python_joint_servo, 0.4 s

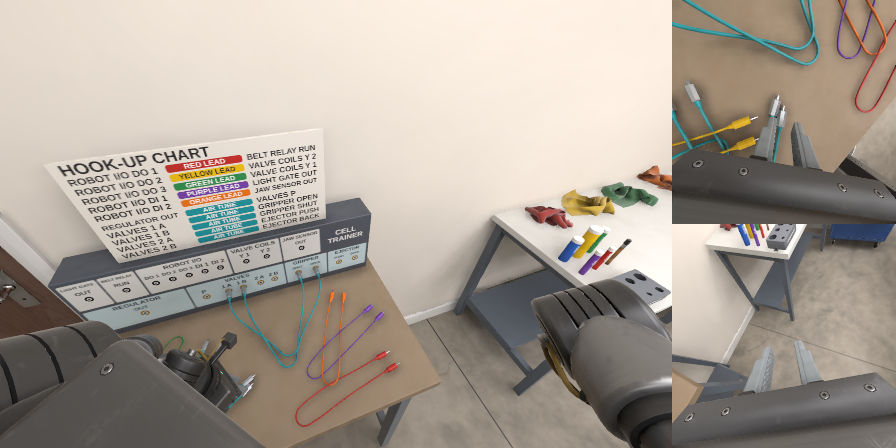R joints 80 -21 142 137 -71 -95 -61, 453 -396 1076, 68 -11 -73, -16 -99 0, 30. L joints -40 42 10 134 -57 -51 72, 225 368 913, 33 -8 -94, -23 -97 0, 22. Torso joints 921. Base. Head 29 40. Camera 125 42 1626, 67 38 -64, 49 -87 0
right.servo_j([1.401, -0.358, 2.472, 2.389, -1.240, -1.649, -1.060])
right.gripper.move(0.030)
left.servo_j([-0.706, 0.729, 0.168, 2.337, -0.992, -0.887, 1.263])
left.gripper.move(0.022)
torso.move(0.921)
base.move(0.000, 0.000, 0.000)
head.move(0.513, 0.698)

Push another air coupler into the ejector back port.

right.servo_j([1.394, -0.361, 2.465, 2.385, -1.256, -1.649, -1.037])
left.servo_j([-0.795, 0.524, 0.252, 2.231, -0.817, -0.855, 0.915])
left.gripper.move(0.020)
